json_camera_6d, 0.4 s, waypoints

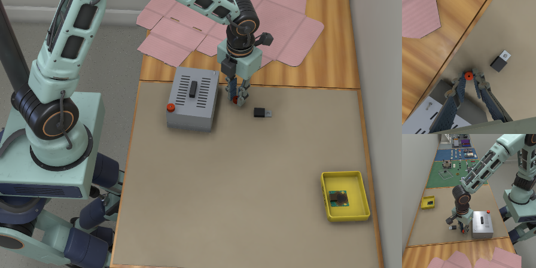R 94 -101 1464, 1 57 82, 75 54 -38, 19. Base. Camera 1176, -1 -57 -82
{"arm": {"position": [0.094, -0.101, 1.464], "rotation": [0.665, -0.621, 0.414, 0.747, 0.543, -0.385], "gripper": 0.019}, "base": [0.000, 0.000, 0.000]}

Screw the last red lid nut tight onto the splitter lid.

{"arm": {"position": [0.079, -0.146, 1.416], "rotation": [0.345, -0.779, 0.524, 0.938, 0.277, -0.207], "gripper": 0.000}, "base": [0.000, 0.000, 0.000]}
